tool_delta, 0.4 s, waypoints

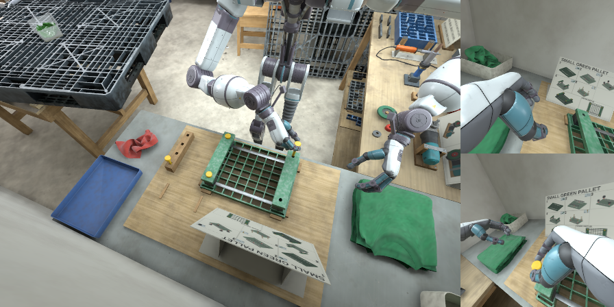R 241 741 502, 73 68 -7, -12 2 -99, 10, tips 21 37 153, 23 80 154, 9 55 79. L 436 734 348, -70 71 -7, -10 -1 99, 60, tips 21 -18 153, 30 -98 155, 6 -99 155. Base. Camera 1726, -4 85 53, 100 5 0

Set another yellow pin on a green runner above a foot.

R479500519500500500490t501512497i502488497m500500500 L500500500500500500501t500500500i500501500m500500500 B500500500
